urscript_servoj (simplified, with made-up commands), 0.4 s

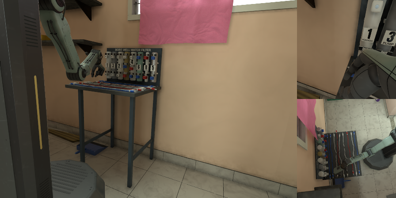R joints -10 29 92 10 -75 33, 760 201 783, 10 51 -86, 98 -19 0, 10, tips 19 36 148, 21 76 150, 8 52 90, -13 49 80. Torso joints 449. Base. Camera -565 -648 887, 95 23 -20, 24 -97 5
servoj([-0.1694, 0.5044, 1.6083, 0.1833, -1.3135, 0.5706])
rq_move(234)
set_thumb([0.019, 0.036, 0.148])
set_index([0.021, 0.076, 0.150])
set_middle([0.008, 0.052, 0.090])
set_ring([-0.013, 0.049, 0.080])
set_torso([0.449])
set_base([0.000, 0.000, 0.0000])

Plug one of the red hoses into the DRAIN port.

servoj([-0.1580, 0.5214, 1.6001, 0.1912, -1.3254, 0.5614])
rq_move(233)
set_index([0.020, 0.077, 0.150])
set_middle([0.008, 0.053, 0.089])
set_base([0.000, 0.000, -0.0006])
